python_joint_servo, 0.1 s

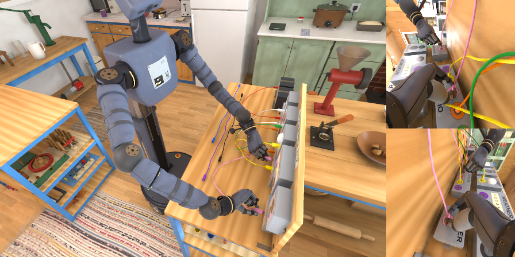R joints 73 36 -108 52 2 34 10, 715 -211 920, 78 18 -60, -20 98 3, 4, tips 15 34 124, 15 61 126, 6 45 63, -10 43 56, -22 42 51. L joints 29 17 -40 84 27 -34 -58, 660 50 919, 79 11 -61, -19 98 -7, 5, tips 15 -32 124, 16 -59 126, 7 -45 63, -10 -43 56, -22 -41 51. Torso joints 794. Base. Camera 742 -581 1691, -44 56 -70, 82 56 -7
right.servo_j([1.266, 0.633, -1.889, 0.915, 0.037, 0.592, 0.174])
right.gripper.move(0.004)
right.move_thumb(0.015, 0.034, 0.124)
right.move_index(0.015, 0.061, 0.126)
right.move_middle(0.006, 0.045, 0.063)
right.move_ring(-0.010, 0.043, 0.056)
right.move_little(-0.022, 0.042, 0.051)
left.servo_j([0.508, 0.289, -0.701, 1.466, 0.466, -0.586, -1.010])
left.gripper.move(0.005)
left.move_thumb(0.015, -0.032, 0.124)
left.move_index(0.016, -0.059, 0.126)
left.move_middle(0.007, -0.045, 0.063)
left.move_ring(-0.010, -0.043, 0.056)
left.move_little(-0.022, -0.041, 0.051)
torso.move(0.794)
base.move(0.000, 0.000, 0.000)

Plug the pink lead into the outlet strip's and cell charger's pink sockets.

right.servo_j([1.262, 0.603, -1.889, 0.864, 0.037, 0.612, 0.181])
right.gripper.move(0.000)
right.move_thumb(0.016, 0.045, 0.121)
right.move_index(0.017, 0.052, 0.123)
right.move_middle(0.007, 0.045, 0.063)
right.move_ring(-0.010, 0.043, 0.055)
right.move_little(-0.021, 0.041, 0.051)
left.servo_j([0.520, 0.279, -0.693, 1.434, 0.494, -0.577, -1.044])
left.gripper.move(0.000)
left.move_thumb(0.016, -0.044, 0.121)
left.move_index(0.018, -0.047, 0.122)
left.move_little(-0.021, -0.041, 0.051)
torso.move(0.795)
